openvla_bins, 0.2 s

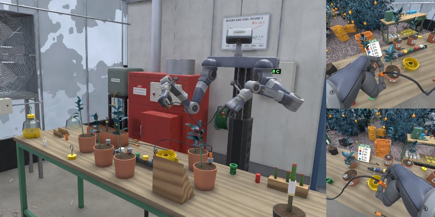R 48 -3 1755, 41 89 -19, -62 12 -78, 2, tips 17 35 106, 18 58 108, 6 46 62, -10 43 55, -22 42 51. L 344 48 1522, -38 80 46, 65 -12 75, 1, tips 18 -35 106, 27 -56 108, 6 -46 63, -10 -43 55, -22 -42 51. Base. Camera 624, 3 -98 -18

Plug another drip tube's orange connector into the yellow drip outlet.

126 126 128 127 128 126 1 128 128 128 128 128 128 128 128 128 128 128 128 128 128 128 124 125 130 130 128 131 1 128 128 128 128 129 127 128 128 128 128 128 128 128 128 128 128 128 128
